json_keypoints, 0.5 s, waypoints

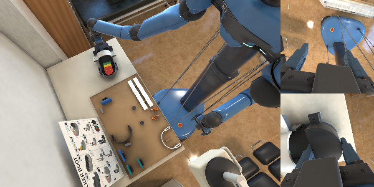R 436 -657 78, 0 0 -100, -20 -98 0, 67. L 165 216 104, 0 0 -100, 0 -100 0, 94. Base. Camera 546 169 1121, -16 -30 -94, -87 50 -1
{"right": {"points": [435.9, -657.5, 198.1, 444.5, -614.4, 78.3, 427.5, -699.6, 77.9]}, "left": {"points": [165.5, 215.9, 224.4, 165.4, 158.9, 104.4, 165.4, 272.9, 104.4]}, "base": [0.0, 0.0, 0.000]}

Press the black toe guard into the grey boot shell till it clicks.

{"right": {"points": [434.2, -656.5, 189.6, 442.6, -618.7, 69.6, 427.5, -694.3, 69.5]}, "left": {"points": [165.6, 215.7, 224.5, 165.5, 158.7, 104.5, 165.5, 272.7, 104.5]}, "base": [-0.1, -0.1, 0.001]}
